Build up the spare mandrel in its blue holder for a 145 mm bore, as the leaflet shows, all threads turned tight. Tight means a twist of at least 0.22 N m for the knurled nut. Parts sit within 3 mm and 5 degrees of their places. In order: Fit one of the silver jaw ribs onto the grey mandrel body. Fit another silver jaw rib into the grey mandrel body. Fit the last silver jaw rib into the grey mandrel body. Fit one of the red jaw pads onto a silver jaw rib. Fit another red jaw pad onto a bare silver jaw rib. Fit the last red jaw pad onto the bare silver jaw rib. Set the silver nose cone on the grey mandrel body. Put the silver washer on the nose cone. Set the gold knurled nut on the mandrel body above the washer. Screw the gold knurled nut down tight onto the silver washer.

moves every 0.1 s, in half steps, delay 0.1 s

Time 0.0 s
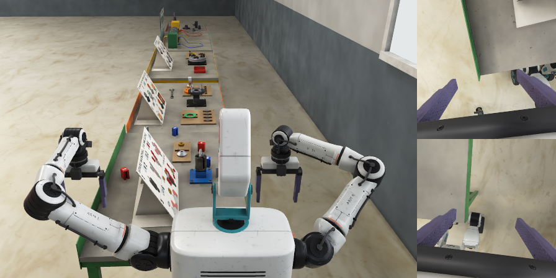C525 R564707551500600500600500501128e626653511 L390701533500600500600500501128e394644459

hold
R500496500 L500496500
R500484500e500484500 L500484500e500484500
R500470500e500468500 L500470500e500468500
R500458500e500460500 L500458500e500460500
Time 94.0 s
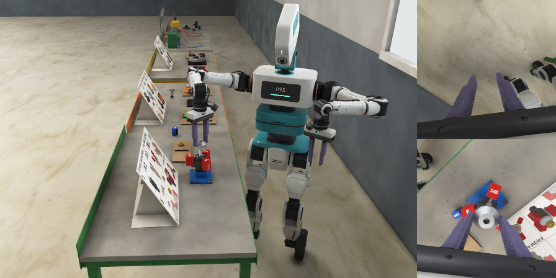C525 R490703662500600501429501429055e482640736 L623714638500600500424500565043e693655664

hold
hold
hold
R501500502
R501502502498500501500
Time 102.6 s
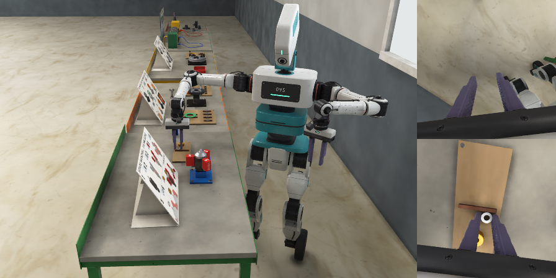C525 R457743733500600500400500496023e474663805 L623714638500600500424500565043e693655665

R524432448502488499500
R535440422502480499500
R542446409500474500500
R543448407500470500500e487452412
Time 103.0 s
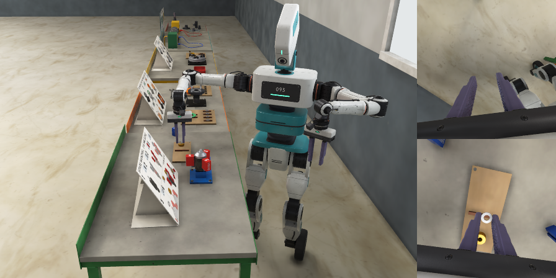C525 R462729722500600500401500487023e471660796 L623714638500600500424500565043e693655665

R543450407500468500500
R542450405498468501500
R545454406499466498500
R545452406499464498500
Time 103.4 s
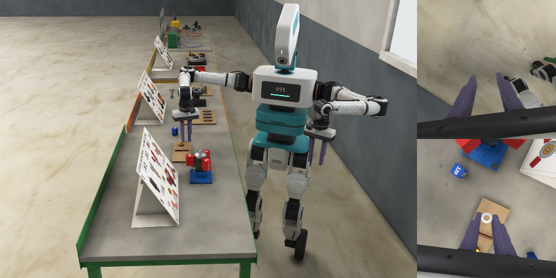C525 R472718701500600501407500464023e469649776 L623714638500600500424500565043e693655664

R545452406497466499500
R545452406498468501500
R543452407498472501500
R542458409498476501500e543470411
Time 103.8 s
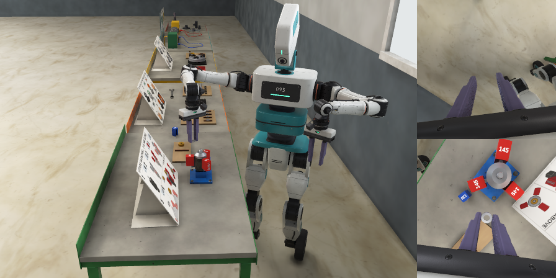C525 R482707680500600501419501441023e474642754 L623714638500600500424500565043e693655664

R536484424497482499500
R526512443498488501500
R512528471
R502528492
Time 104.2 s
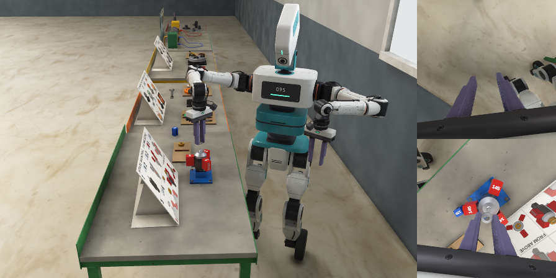C525 R490703664500600501429501430023e482639738 L623714638500600500424500565043e693655664

R498516501
R498506501499500498500
hold
hold
